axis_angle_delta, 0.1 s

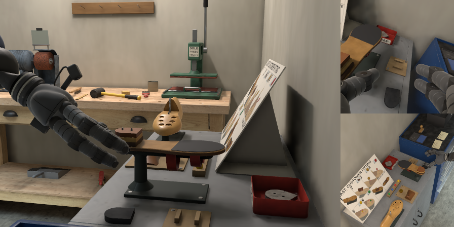R 791 -215 128, 83 -16 -54, -5 -98 21, 67, tips 0 -45 176, 15 44 178, -15 44 178. Base. Camera 867 -844 316, 3 98 -19, 100 -3 1

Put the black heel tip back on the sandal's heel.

position: 0.0 -0.9 -4.5; rotation: -0.02 -0.92 0.40 3.7; gripper: 6.6; thumb: 0.0 -0.1 0.0; index: 0.0 0.0 0.0; middle: 0.0 -0.1 0.0
base: 0.0 0.0 0.0
